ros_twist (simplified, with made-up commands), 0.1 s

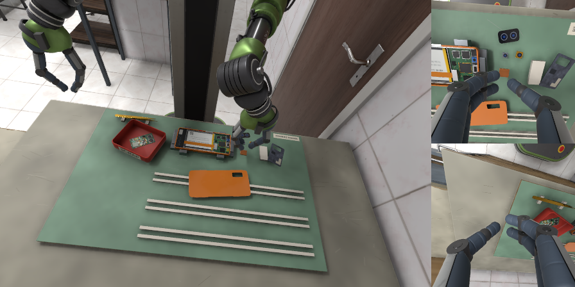R 383 -301 980, 25 8 -97, -32 95 0, 8, tips 0 -13 145, 12 12 147, -12 12 147. L 446 192 902, 0 0 -100, 5 100 0, 12, tips 0 15 146, 12 -14 147, -12 -14 147. Base. Camera 797 59 1388, -57 7 -82, -6 99 13

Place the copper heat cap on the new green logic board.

right_twist: {linear: {x: 0.000, y: 0.000, z: 0.000}, angular: {x: 0.00, y: 0.00, z: 0.00}}
right_gripper: {position: 0.008}
right_thumb: {thumb_x: 0.000, thumb_y: 0.000, thumb_z: 0.000}
right_index: {index_x: 0.000, index_y: 0.000, index_z: 0.000}
right_middle: {middle_x: 0.000, middle_y: 0.000, middle_z: 0.000}
left_twist: {linear: {x: -0.006, y: 0.001, z: -0.078}, angular: {x: 0.00, y: 0.01, z: -0.09}}
left_gripper: {position: 0.012}
left_thumb: {thumb_x: 0.000, thumb_y: 0.000, thumb_z: 0.000}
left_index: {index_x: 0.000, index_y: 0.000, index_z: 0.000}
left_middle: {middle_x: 0.000, middle_y: 0.000, middle_z: 0.000}
cmd_vel: {linear: {x: 0.000, y: 0.000}, angular: {z: 0.00}}
